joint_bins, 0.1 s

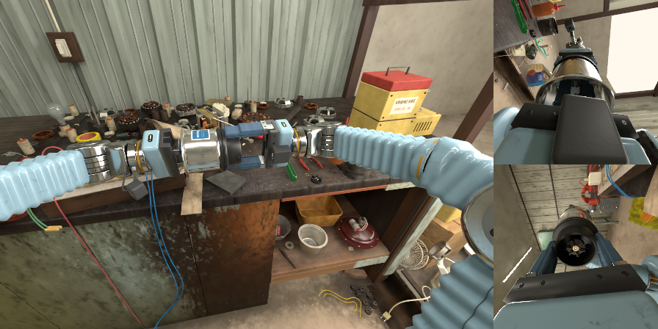R joints 6 6 9 103 71 80 156, 444 -54 190, 0 100 0, 12 0 -99, 71. L joints 12 9 28 105 72 67 -36, 445 -15 191, 1 -100 0, -32 0 95, 20. Torso joints 255. Camera 59 -16 416, 81 -15 -57, -18 -98 0

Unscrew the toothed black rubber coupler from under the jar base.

128 128 128 129 128 128 127 165 128 128 128 127 128 128 129 1 128
